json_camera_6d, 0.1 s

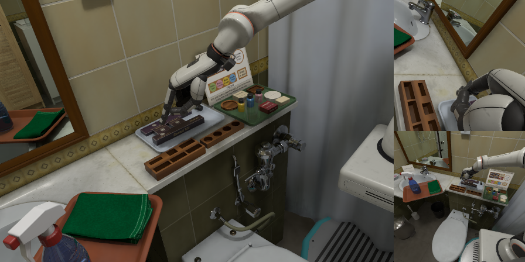R -18 -40 910, 5 83 55, -99 -5 16, 0, tips 46 111 134, 40 150 176, 8 57 91, -14 53 83, -31 54 77. Base. Camera 577, -12 -83 -55
{"arm": {"position": [-0.018, -0.040, 0.910], "rotation": [-0.160, 0.550, -0.820, -0.986, -0.049, 0.160], "gripper": 0.000, "thumb": [0.046, 0.111, 0.134], "index": [0.040, 0.150, 0.176], "middle": [0.008, 0.057, 0.091], "ring": [-0.014, 0.053, 0.083], "little": [-0.031, 0.054, 0.077]}, "base": [0.000, 0.000, 0.000]}

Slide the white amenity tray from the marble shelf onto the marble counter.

{"arm": {"position": [-0.038, -0.043, 0.949], "rotation": [-0.074, 0.548, -0.833, -0.997, -0.025, 0.072], "gripper": 0.000, "thumb": [0.047, 0.111, 0.134], "index": [0.041, 0.156, 0.173], "middle": [0.007, 0.057, 0.091], "ring": [-0.014, 0.053, 0.084], "little": [-0.031, 0.053, 0.077]}, "base": [0.000, 0.000, 0.000]}
